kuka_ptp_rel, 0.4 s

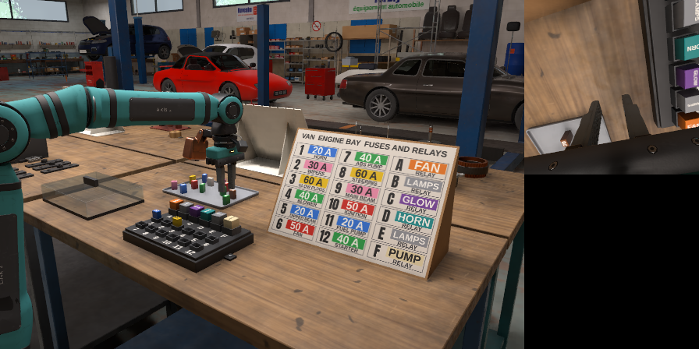R joints 11 1 95 -1 85 -102, 656 -113 101, 0 -1 -100, -100 -3 0, 30. Base. Camera -164 -961 483, 72 63 -28, 65 -76 -1

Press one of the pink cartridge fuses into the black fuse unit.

PTP_REL {A1 -7.61, A2 6.45, A3 -7.14, A4 -0.03, A5 0.67, A6 7.62}
